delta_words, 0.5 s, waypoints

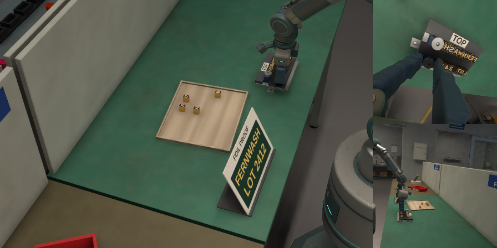R 285 1175 1427, 7 98 21, 23 -22 95, 27. Base. Camera 1225, -2 70 71, 100 3 0

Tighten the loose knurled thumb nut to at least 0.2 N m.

R left 11 up 5 near 1 ccw 52 tipleft 1
